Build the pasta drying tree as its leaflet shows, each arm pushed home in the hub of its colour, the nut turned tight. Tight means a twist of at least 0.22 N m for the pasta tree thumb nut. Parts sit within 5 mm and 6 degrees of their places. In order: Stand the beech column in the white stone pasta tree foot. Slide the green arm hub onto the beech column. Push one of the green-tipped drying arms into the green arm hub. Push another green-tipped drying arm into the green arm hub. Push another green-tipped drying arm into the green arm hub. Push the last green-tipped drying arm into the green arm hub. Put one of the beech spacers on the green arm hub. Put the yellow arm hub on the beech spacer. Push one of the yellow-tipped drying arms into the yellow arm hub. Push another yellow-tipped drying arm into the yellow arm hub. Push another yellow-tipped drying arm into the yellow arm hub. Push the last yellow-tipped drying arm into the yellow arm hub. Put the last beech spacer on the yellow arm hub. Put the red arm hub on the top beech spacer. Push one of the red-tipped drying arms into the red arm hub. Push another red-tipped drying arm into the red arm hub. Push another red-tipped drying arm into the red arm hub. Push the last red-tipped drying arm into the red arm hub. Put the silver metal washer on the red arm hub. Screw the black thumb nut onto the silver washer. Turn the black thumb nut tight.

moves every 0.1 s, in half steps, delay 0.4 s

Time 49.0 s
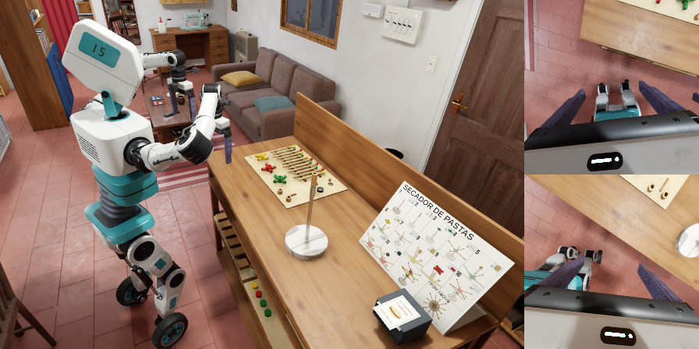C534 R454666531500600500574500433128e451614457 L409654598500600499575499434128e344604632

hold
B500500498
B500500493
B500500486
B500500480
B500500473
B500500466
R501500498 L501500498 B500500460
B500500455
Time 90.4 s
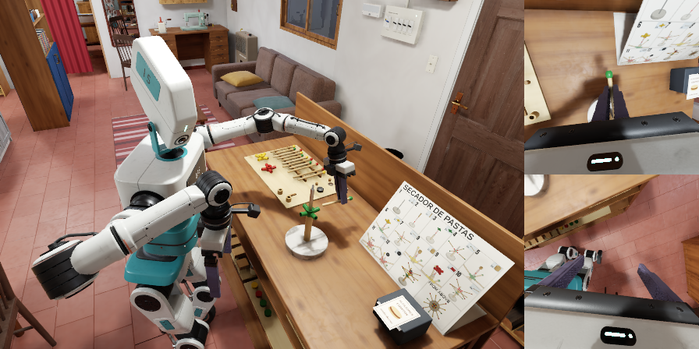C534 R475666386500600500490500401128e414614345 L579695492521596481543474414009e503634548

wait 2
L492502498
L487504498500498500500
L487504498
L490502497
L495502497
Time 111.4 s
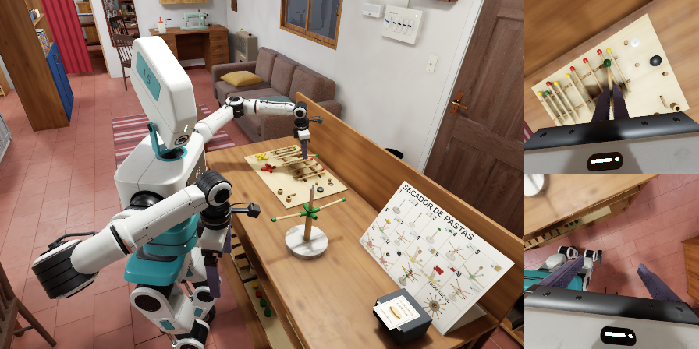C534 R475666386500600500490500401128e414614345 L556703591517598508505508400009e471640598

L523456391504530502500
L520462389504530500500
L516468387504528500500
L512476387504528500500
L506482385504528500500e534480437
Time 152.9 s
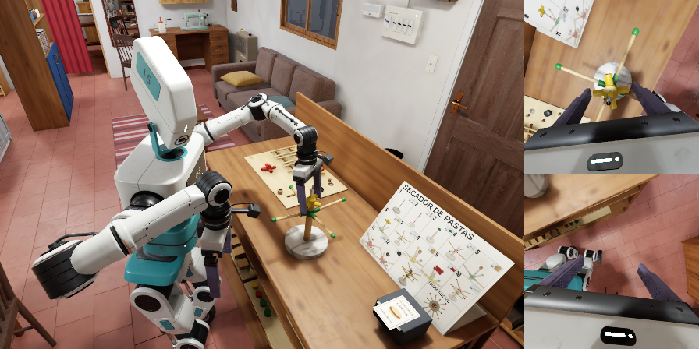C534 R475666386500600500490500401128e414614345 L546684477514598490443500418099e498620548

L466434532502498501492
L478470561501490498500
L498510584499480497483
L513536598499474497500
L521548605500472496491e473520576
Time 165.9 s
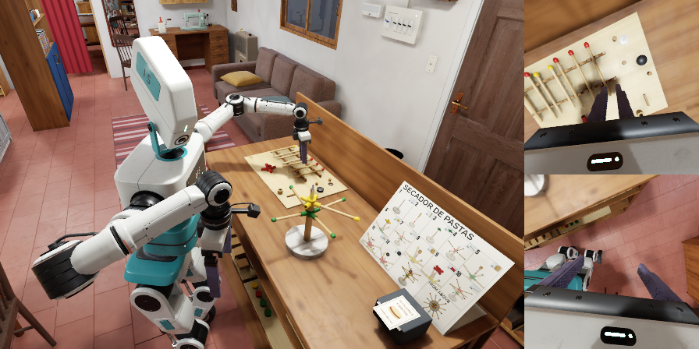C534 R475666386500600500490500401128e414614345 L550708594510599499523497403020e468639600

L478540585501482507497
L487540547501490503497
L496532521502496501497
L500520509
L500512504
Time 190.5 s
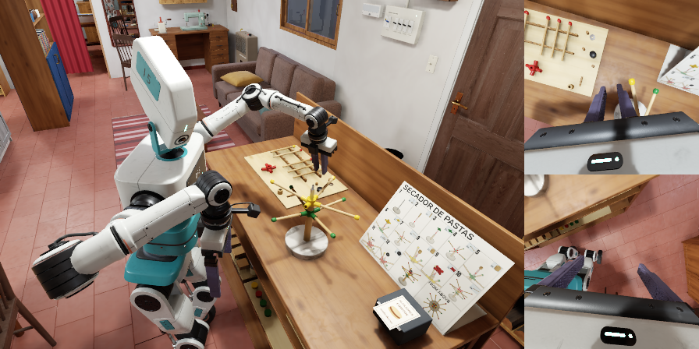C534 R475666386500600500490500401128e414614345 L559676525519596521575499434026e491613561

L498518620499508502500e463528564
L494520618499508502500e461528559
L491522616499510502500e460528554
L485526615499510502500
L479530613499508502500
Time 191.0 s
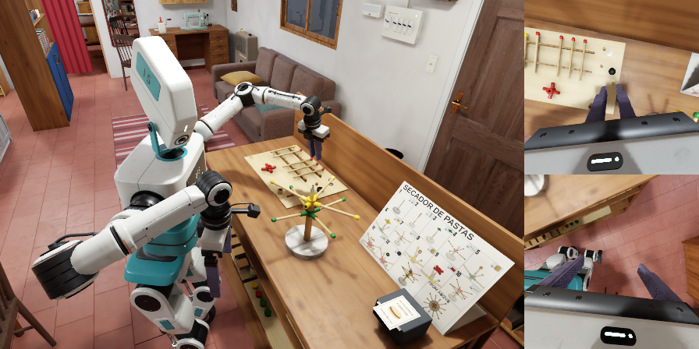C534 R475666386500600500490500401128e414614345 L559681562519597517568499427023e480620583

L474536610501508503500
L469538607501508503497
L462542606499510502500
L459544605499510502500
L457546604498508504500
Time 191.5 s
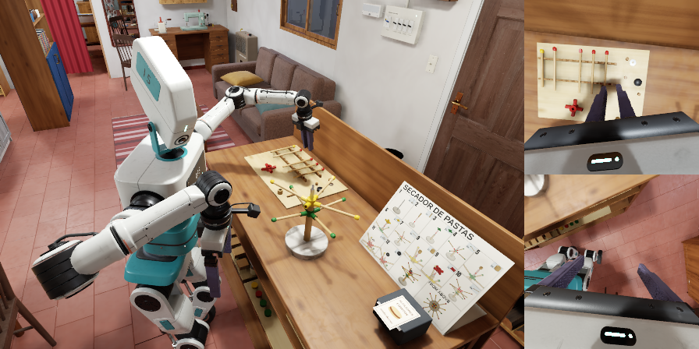C534 R475666386500600500490500401128e414614345 L554688591519597514562499421023e468630597

L456546605500508504500
L456548605501510503500
L457548604499510502500
L457546604499508502500
L455546603501508503500
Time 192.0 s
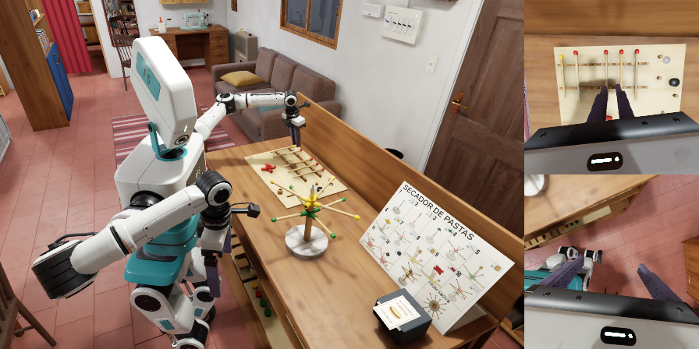C534 R475666386500600500490500401128e414614345 L541702624517598510554500416020e456640606

L458548597501510503500
L462548588499510502500
L477546560
L490542529502502501500
L496528512
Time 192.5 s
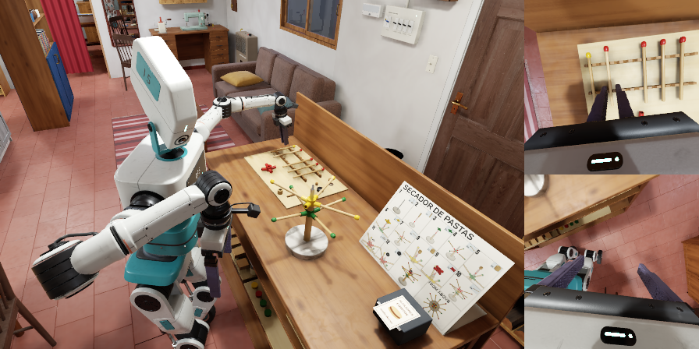C534 R475666386500600500490500401128e414614345 L530714649516598508547499412020e454646607

L499516506
L499508502
L500504500
hold
hold
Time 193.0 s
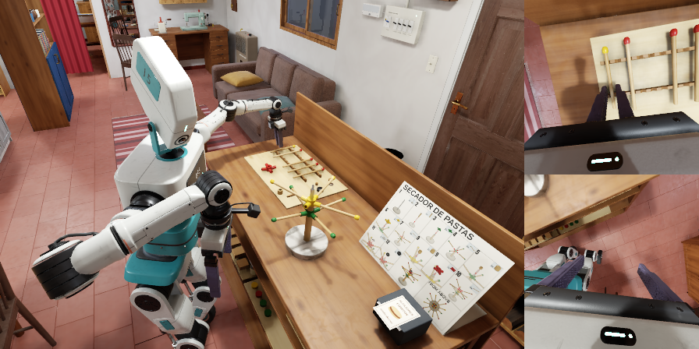C534 R475666386500600500490500401128e414614345 L526724658516599507544499410020e458648605

L500516500
L502532501
L502538501
L502534501
L500520500
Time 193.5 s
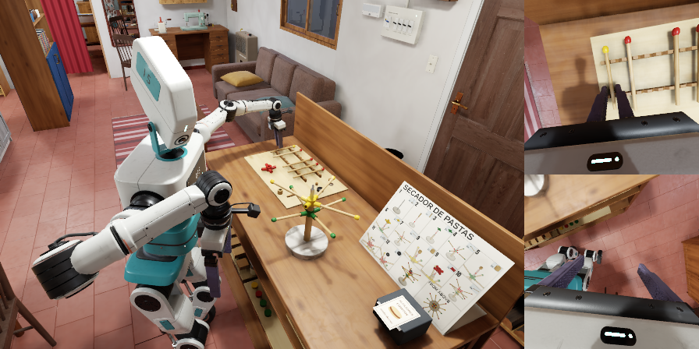C534 R475666386500600500490500401128e414614345 L526727658516599507544500410020e458649605

L500506500
hold
L500500500502500501480
hold
hold
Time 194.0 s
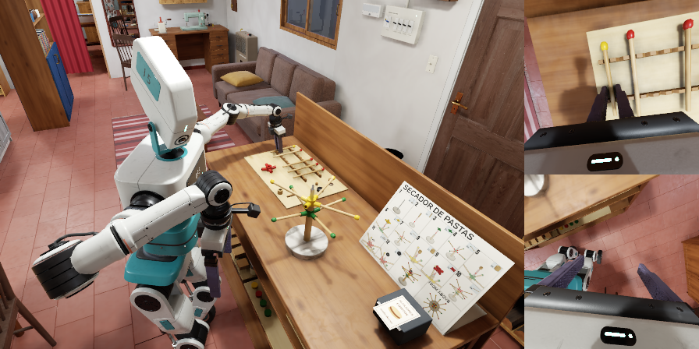C534 R475666386500600500490500401128e414614345 L526733659516599507544500410020e460651605

hold
hold
hold
hold
hold
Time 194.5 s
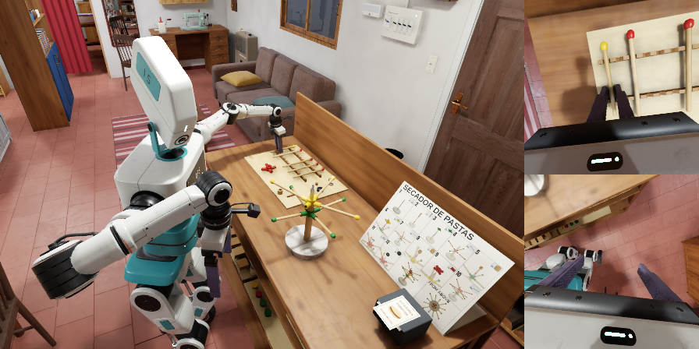C534 R475666386500600500490500401128e414614345 L526732659515598508544501410009e460651605

L501470498
L503440490500504500500
L511422465500516500500
L521416441500530500500
L526412426499538502500
L528412418499540502500
L529410416499542502500e504474496
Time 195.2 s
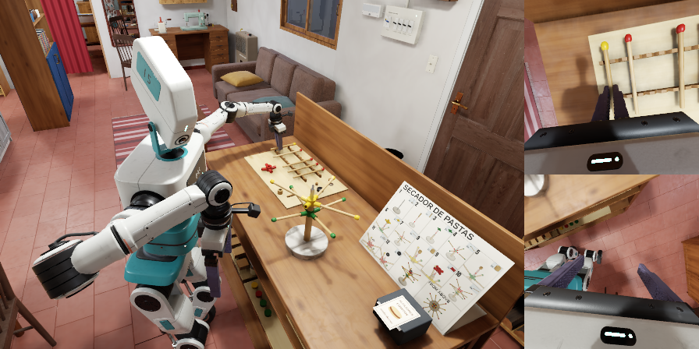C534 R475666386500600500490500401128e414614345 L527721655516598507539501408009e456648606

L529410416499542502500e513468491
L527412415499542502500
L527414415499542502500
L524422411499540502500
L520430407499540502500
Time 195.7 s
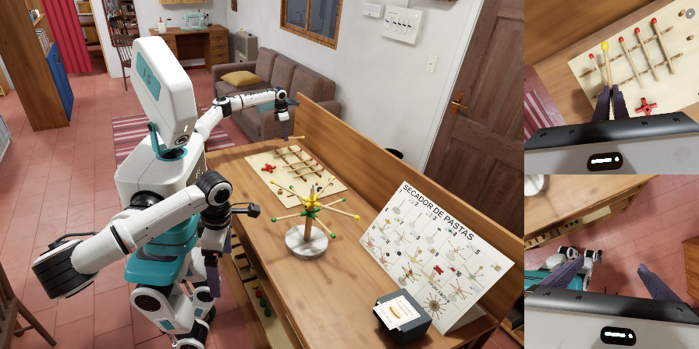C534 R475666386500600500490500401128e414614345 L534699635517598502505501400009e454642607

L514442404499542502500
L508452399499542502500e519472485
L505464393499540502500
L500474388499540502500
L495488386499542502500
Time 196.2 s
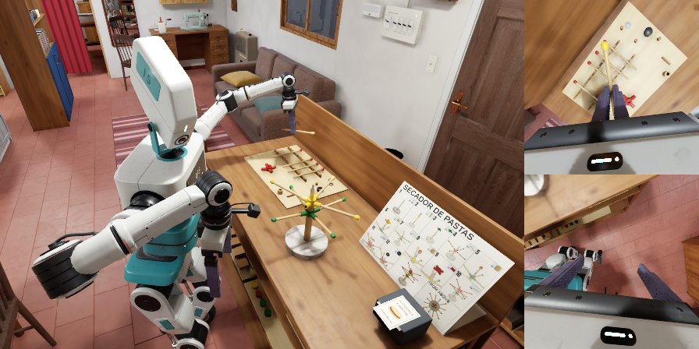C534 R475666386500600500490500401128e414614345 L541677611516599496466501406009e461634602

L490498381497542501500e513486488
L488502377497540501500
L486504377499540502500
L485508374499542502500
L487508375497542501500
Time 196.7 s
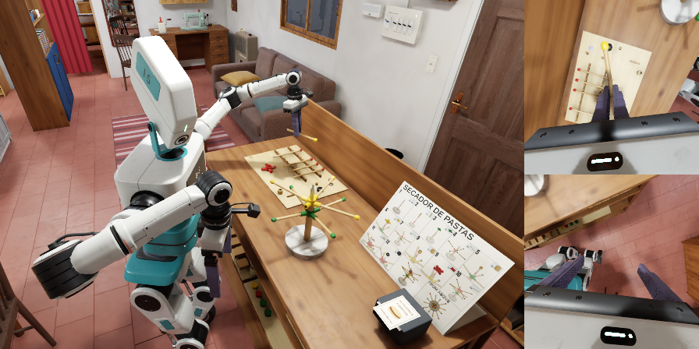C534 R475666386500600500490500401128e414614345 L541670576511599490429501430009e465629599

L487506375497540501500e539480463
L485506374500540500500e540476455
L484506376500542500500e543478450
L486506377497542501500e547482443
L486506377497540501500e548484435
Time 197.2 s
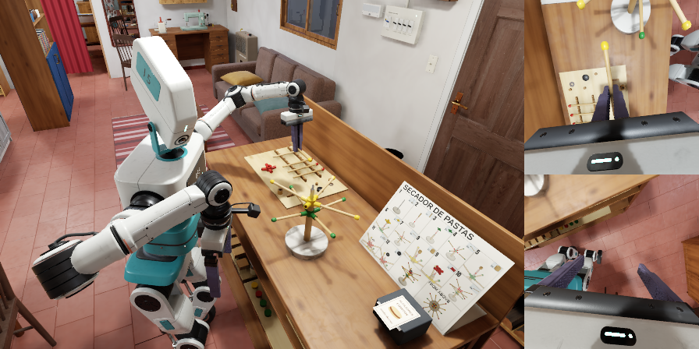C534 R475666386500600500490500401128e414614345 L538671545506599487409500460009e475625591

L486508377500540500500e548488426
L487506375500540500500e548490419
L487506375498540499500e544492412
L486506377498542499500e538494407
L487506379498542499500e532498400
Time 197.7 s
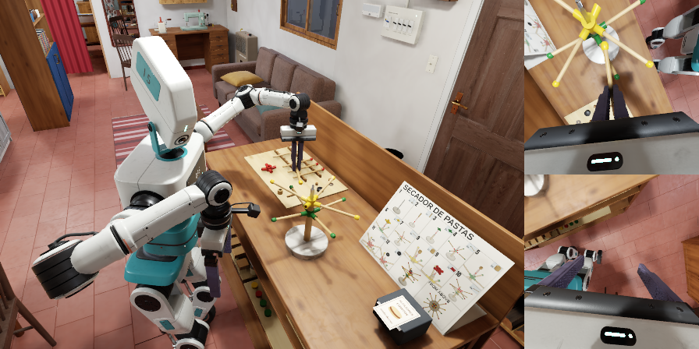C534 R475666386500600500490500401128e414614345 L534673510500599487400500499009e488620573

L488506377498540499500e527502393
L486508381501540498500e519508391
L489518401501534498500e512512405
L496528428498526499500e506516434
L503530463498516499500
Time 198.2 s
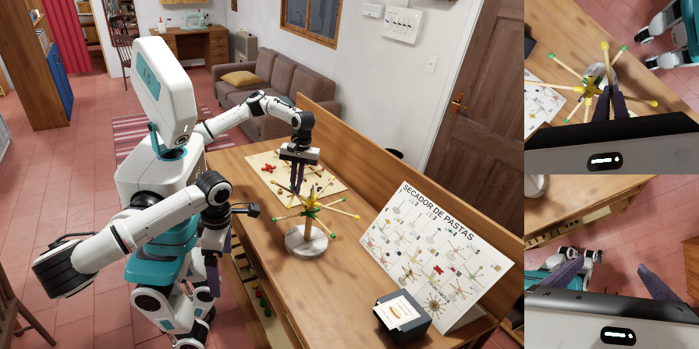C534 R475666386500600500490500401128e414614345 L530674475494599488408499538009e499619545

L506526492
L505520503
L503512504
hold
L500502500
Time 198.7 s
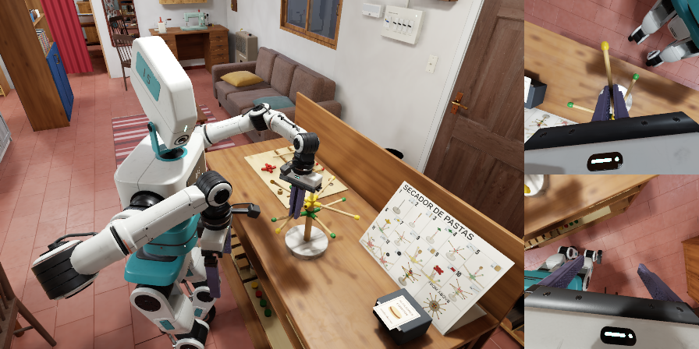C534 R475666386500600500490500401128e414614345 L529680455492599490420499560009e501623529

hold
hold
hold
L503498504498498499500
L505498507
L507498508
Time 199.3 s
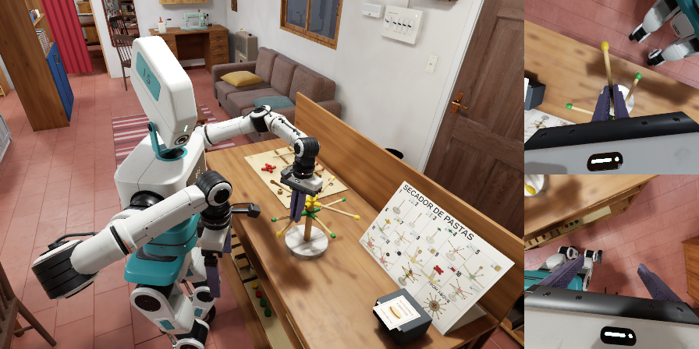C534 R475666386500600500490500401128e414614345 L529683455492599490420500560009e501623529

L505500507
L504502506
L502504505
L503506504
L502506501
L502506501
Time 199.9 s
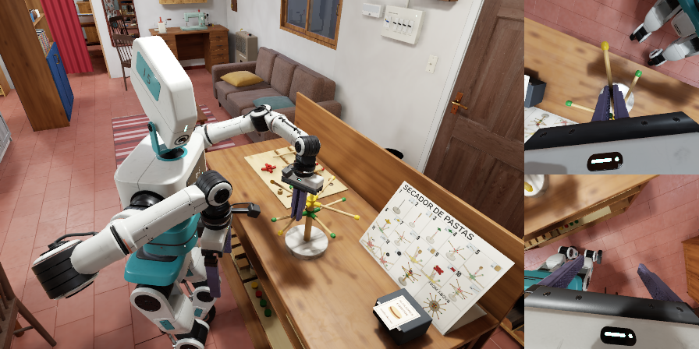C534 R475666386500600500490500401128e414614345 L530683457493599489419501559009e502624531

L502504501496500503500
L501496503489500508500
L504490504482500513500
L509488509481500515500
L509490513485500513500
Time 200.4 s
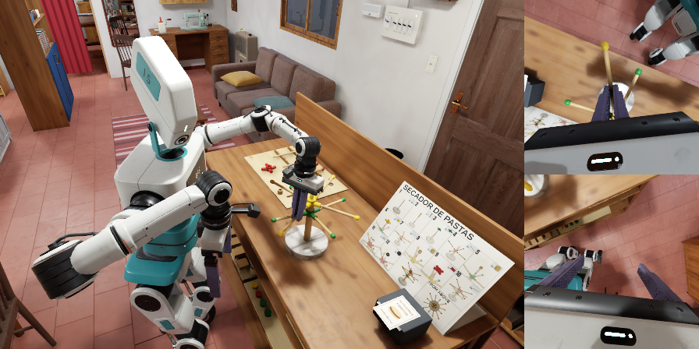C534 R475666386500600500490500401128e414614345 L531684458492599489419500559009e502625532

L509496513
L509500513497500501500
L507502508
L505502507
hold
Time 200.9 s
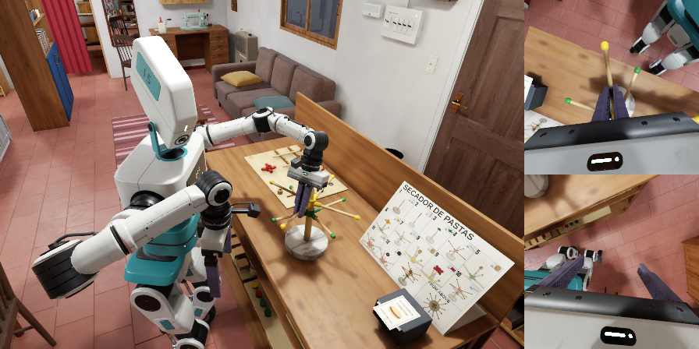C534 R475666386500600500490500401128e414614345 L533681460482595475419500559009e503629539

L503500504
hold
hold
hold
L502500501500500500517
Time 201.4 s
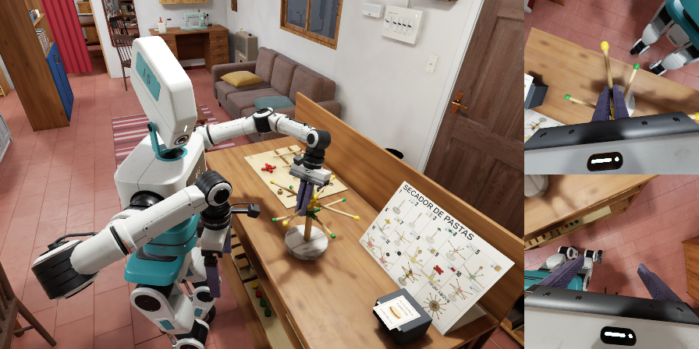C534 R475666386500600500490500401128e414614345 L534682462482595474419501559009e503630540

Le498492499
hold
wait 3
L499494502
L501472507
L502452519502498501503
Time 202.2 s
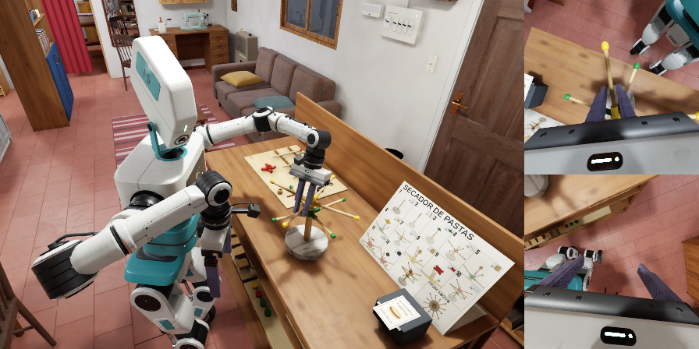C534 R475666386500600500490500401128e414614345 L534682462482595474419501559026e503629540

L485452548503496499500
L465464579503494499500e478476585
L452474599501492498500
L447482605503492499505
L448490608504492500500
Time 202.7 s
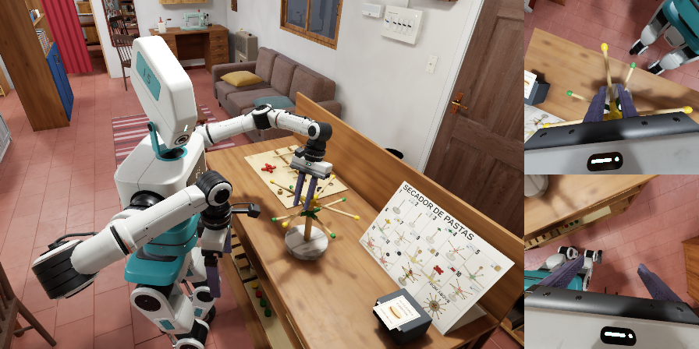C534 R475666386500600500490500401128e414614345 L532673470483595475418500557029e502625544

L453498606504492502503e450508600
L462512606502492501500e447516592
L473526603504492500500e448526581
L483540597504492500500e450530569
L493550590504494502505e452534561
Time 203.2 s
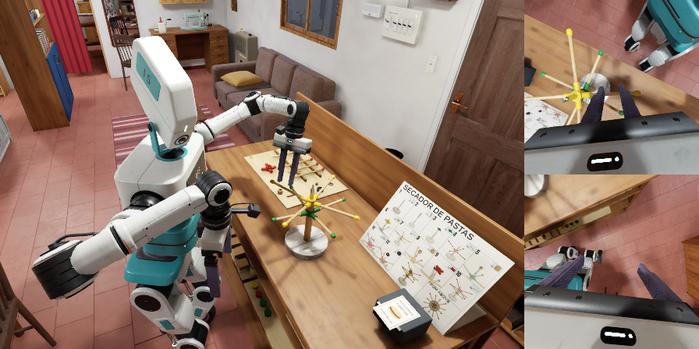C534 R475666386500600500490500401128e414614345 L519669496487596475414501551037e490624574

L503560589504492502500
L511570586504492500503
L515580586504492500500
L518584585503492499500
L520586586504492497500
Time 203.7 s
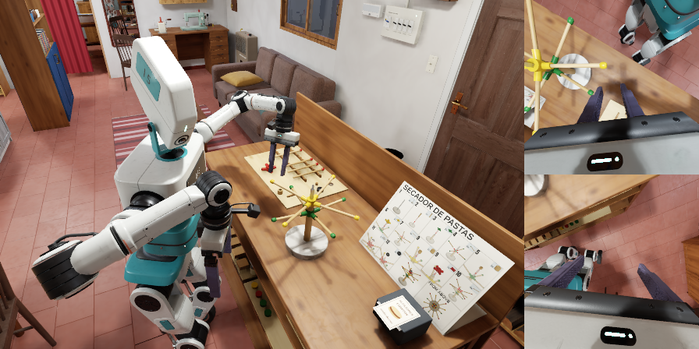C534 R475666386500600500490500401128e414614345 L515681523489597477410500544042e475633594

L520588586505492498505
L520586581504490497500e469522518
L518582572504492497500e472518515
L512568548503494499500e485514508
L504552522e497506501
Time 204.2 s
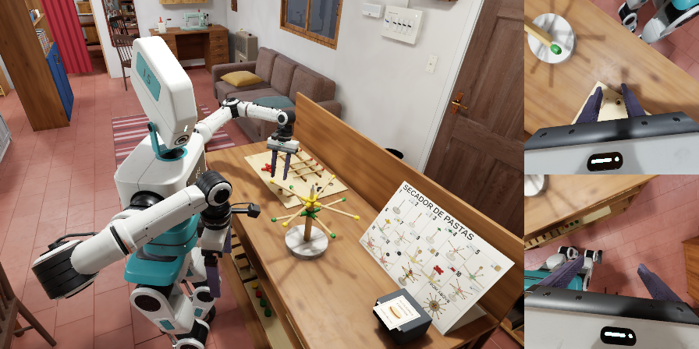C534 R475666386500600500490500401128e414614345 L520705547492597479407500536050e464645603

L503532508e496506503
L503516504e497502501
L501508503e503502499
L502504501
L500502500
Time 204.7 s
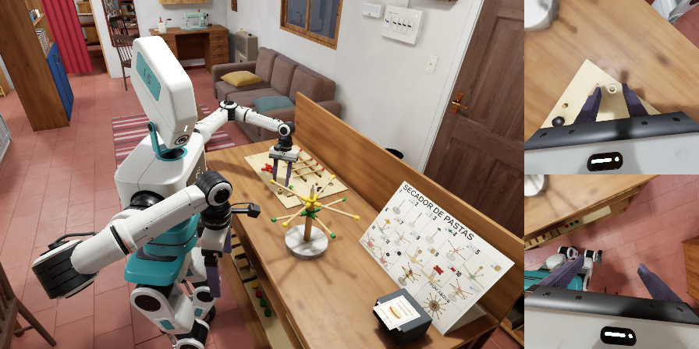C534 R475666386500600500490500401128e414614345 L523722558493598480405500532050e460648605

hold
hold
L498518499501500498500
L498538499
L497544501
L500538500
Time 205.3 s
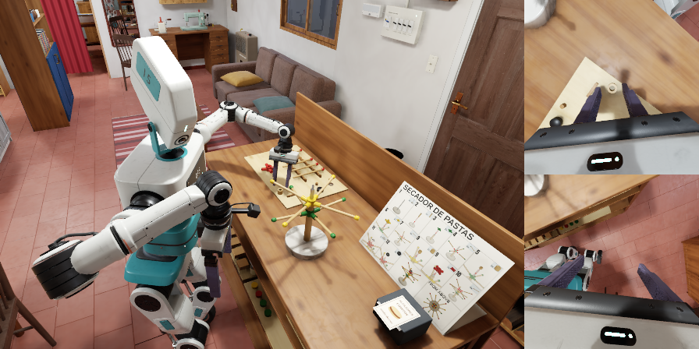C534 R475666386500600500490500401128e414614345 L523723558493598480405500532050e460648605

L500524500
hold
hold
L500498500500500500460
L500498500500500500460
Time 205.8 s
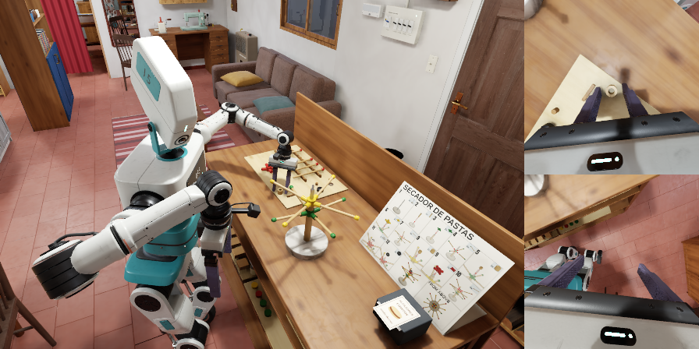C534 R475666386500600500490500401128e414614345 L522732558494598480405500532050e461650604

L501500498500500500460
L501500498500500500463
L500500500
hold
hold
hold
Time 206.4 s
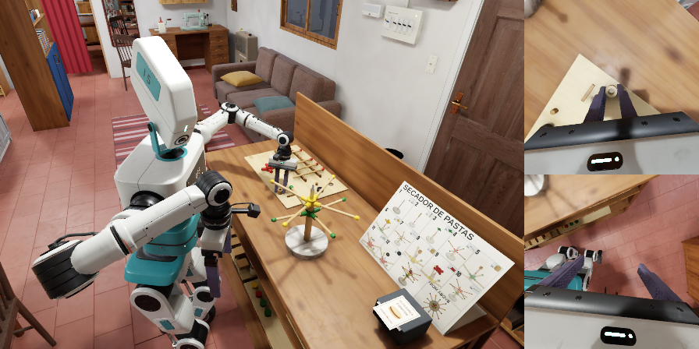C534 R475666386500600500490500401128e414614345 L522732558494598480405500532023e461650604

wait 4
L501474498
L502446492
L507428468500498500500
L515422443500496500500
L519420427502494501500e544468475
L521418419499492502500
